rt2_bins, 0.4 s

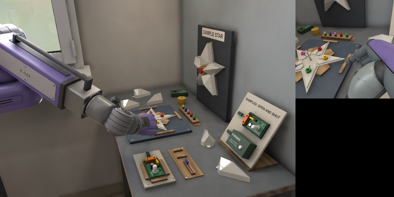R 451 -270 93, 11 73 -68, 99 -13 2, 49, tips 15 1 122, 15 94 121, 7 36 87, -9 32 78, -19 32 70. Base. Camera 109 -1011 542, 42 82 -38, 88 -47 -6

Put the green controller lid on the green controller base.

0 168 192 129 149 126 115 79 129 123 128 128 132 127 128 128 128 128 128 128 128 128 128 128 128 128
